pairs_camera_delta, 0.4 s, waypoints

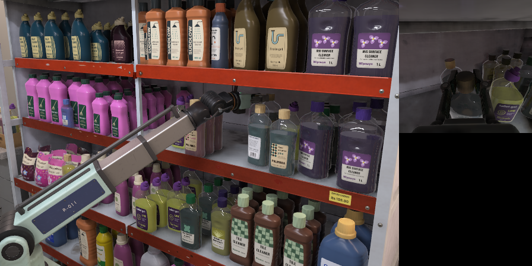R 232 -133 1374, 81 -15 56, 58 20 -79, 32. Base. Camera 1530, 0 -97 -25

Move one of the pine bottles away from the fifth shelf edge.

position x=+0 y=-3 z=-1 rotation rx=+0.1 ry=-0.9 rz=-0.3 grip=-10 | base forward=+0 left=+0 turn_left=+0.0
